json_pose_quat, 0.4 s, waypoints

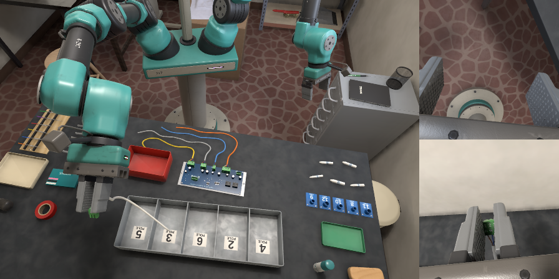R 961 -219 426, 92 -19 -35, -21 -98 -2, 14. L 509 463 138, 39 11 -92, 49 -87 11, 94. Camera 1119 -29 851, -53 6 -85, 13 99 -1
{"right": {"position": [0.961, -0.219, 0.426], "rotation": [0.053, 0.816, -0.090, 0.569], "gripper": 0.014}, "left": {"position": [0.509, 0.463, 0.138], "rotation": [0.000, -0.944, -0.258, -0.206], "gripper": 0.094}}

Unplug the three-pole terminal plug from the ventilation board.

{"right": {"position": [0.962, -0.160, 0.286], "rotation": [0.044, 0.839, -0.049, 0.541], "gripper": 0.000}}
